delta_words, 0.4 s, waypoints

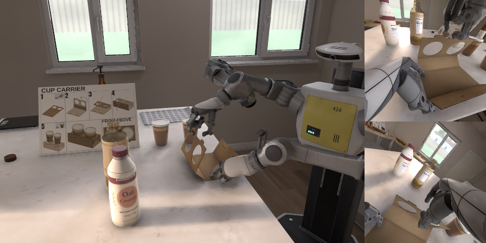R 57 395 912, -23 97 -6, -94 -24 -24, 14, tips 16 30 122, 18 72 123, 7 47 80, -11 43 71. L 149 523 851, -14 76 63, 97 -3 24, 53, tips 11 -2 134, 18 -97 136, 7 -47 80, -11 -44 71. Base. Camera 540, 0 35 94, 100 1 0

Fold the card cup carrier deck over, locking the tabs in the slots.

R left 63 up 8 near 11 tipaway 3 ccw 2 tipright 11 open 1t500500500i500500500m500500500r500500500 L left 1 down 10 away 1 tipright 1 open 1t500498500i494493499m500500499r500500499 B500500500
